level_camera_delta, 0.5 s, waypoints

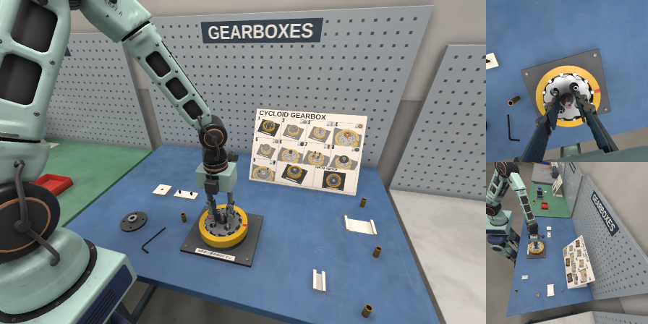R -80 503 480, 0 100 0, 97 0 -26, 37. Base. Camera 584, -2 54 84, 100 3 0

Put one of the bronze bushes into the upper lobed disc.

R499480501500498500499 B500500500
